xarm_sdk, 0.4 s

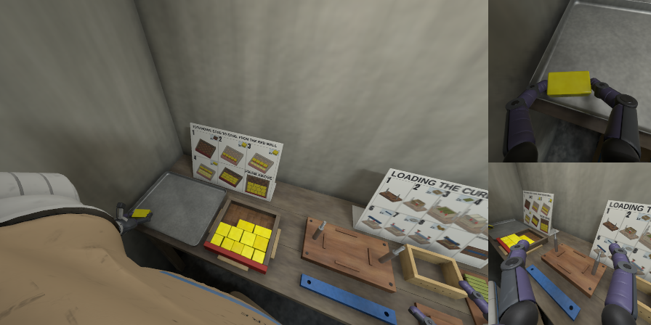R 359 -274 260, 63 77 -14, 77 -63 -1, 126, tips 0 -74 146, 0 74 147. L 162 630 24, 64 37 -67, 51 -86 0, 62, tips 0 39 146, 0 -40 147. Base. Head 33 45. Camera 79 45 731, 59 39 -71, 55 -84 0
right.set_servo_cartesian([358.6, -274.0, 259.7, -176.2, -82.2, 47.0])
right.set_gripper_position(850)
right.move_thumb(0.0, -74.4, 146.1)
right.move_index(0.0, 73.6, 146.7)
left.set_servo_cartesian([162.1, 630.3, 24.3, 179.9, -47.6, 30.6])
left.set_gripper_position(419)
left.move_thumb(0.0, 38.6, 146.0)
left.move_index(0.0, -40.1, 146.6)
base.move(0.0, 0.0, 0.0)
head.move(33.0, 44.9)

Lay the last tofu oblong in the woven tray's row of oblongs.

right.set_servo_cartesian([358.4, -273.5, 259.9, -176.2, -82.2, 47.0])
left.set_servo_cartesian([171.8, 600.5, 66.9, 179.9, -47.5, 31.1])
left.set_gripper_position(318)
left.move_thumb(0.0, 28.2, 144.7)
left.move_index(0.0, -26.0, 144.5)
